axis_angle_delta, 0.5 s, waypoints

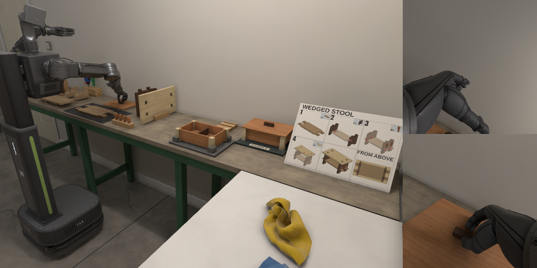R 647 37 37, 0 34 -94, 100 -1 0, 20, tips 13 25 103, 19 57 104, 5 58 104, -8 34 55, -18 33 49. L 436 252 563, 38 -92 -9, -92 -39 1, 81, tips 13 10 103, 18 -89 104, 3 -89 105, -11 -90 102, -24 -88 86. Base. Camera -692 -1652 617, 76 52 -39, 56 -83 0

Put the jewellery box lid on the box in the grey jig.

right position: 0.0 0.0 -0.8; rotation: -0.28 -0.71 -0.65 0.1; gripper: 2.8; thumb: -0.1 -0.7 0.2; index: 0.1 0.3 0.2; middle: 0.0 0.1 0.2; ring: 0.0 0.0 0.1; little: 0.0 0.0 0.0
left position: 0.0 0.0 0.0; rotation: -0.20 0.97 -0.12 0.1
base: 0.0 0.0 0.0
